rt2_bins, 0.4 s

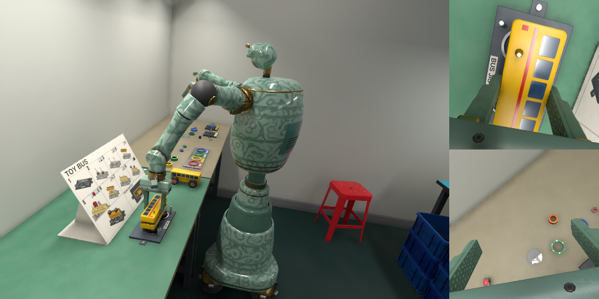R 749 -169 327, 64 3 -77, 4 -100 0, 110. L 64 674 88, -7 12 -99, 85 53 1, 53. Base. Camera -653 1249 720, 54 -75 -37, -78 -62 12

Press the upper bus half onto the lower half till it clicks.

0 128 128 128 128 128 128 0 128 128 114 128 128 128 145 128 128 128
